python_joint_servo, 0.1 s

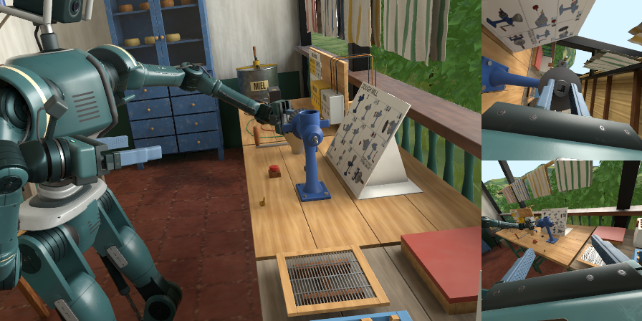R joints 4 31 45 122 -74 89 -36, 380 -324 356, 60 79 -14, 80 -60 1, 110. L joints 68 64 -103 60 34 60 -42, 586 396 199, 70 -71 4, -4 2 100, 29. Torso joints 438. Base. Camera 733 -977 560, -24 91 -33, 97 22 -11
right.servo_j([0.074, 0.536, 0.780, 2.125, -1.292, 1.553, -0.630])
right.gripper.move(0.110)
left.servo_j([1.184, 1.117, -1.792, 1.041, 0.599, 1.047, -0.733])
left.gripper.move(0.029)
torso.move(0.438)
base.move(0.000, 0.000, 0.000)

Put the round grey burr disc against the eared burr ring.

right.servo_j([0.074, 0.535, 0.782, 2.125, -1.291, 1.553, -0.630])
left.servo_j([1.178, 1.114, -1.787, 1.048, 0.606, 1.040, -0.741])
left.gripper.move(0.018)
